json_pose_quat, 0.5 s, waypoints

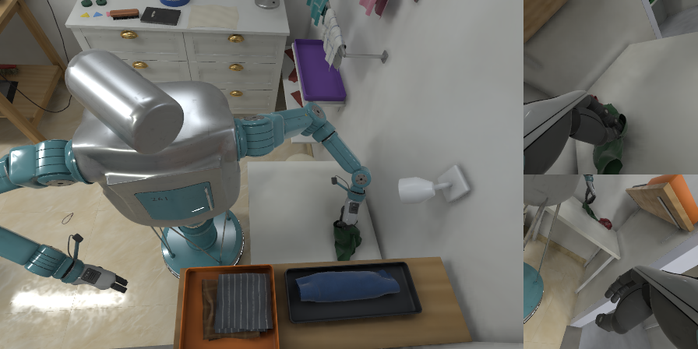R 281 -246 114, 5 7 -100, 53 84 9, 32, tips 15 23 124, 21 70 126, 4 71 125. L 230 579 68, 4 -2 -100, -94 33 -4, 0, tips 15 -42 124, 24 -48 125, 4 -47 125. Base. Camera 512 108 1079, -48 18 -86, 23 97 8
{"right": {"position": [0.281, -0.246, 0.114], "rotation": [0.013, 0.277, 0.960, 0.043], "gripper": 0.032, "thumb": [0.015, 0.023, 0.124], "index": [0.021, 0.070, 0.126], "middle": [0.004, 0.071, 0.125]}, "left": {"position": [0.230, 0.579, 0.068], "rotation": [0.009, -0.578, 0.816, -0.019], "gripper": 0.000, "thumb": [0.015, -0.042, 0.124], "index": [0.024, -0.048, 0.125], "middle": [0.004, -0.047, 0.125]}, "base": [0.000, 0.000, 0.000]}

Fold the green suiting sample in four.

{"right": {"thumb": [0.015, 0.022, 0.124], "index": [0.021, 0.071, 0.126], "middle": [0.004, 0.072, 0.125]}, "left": {"position": [0.236, 0.567, 0.092], "rotation": [0.002, -0.590, 0.807, -0.005], "thumb": [0.017, -0.060, 0.117], "index": [0.020, -0.037, 0.120], "middle": [0.005, -0.041, 0.121]}}
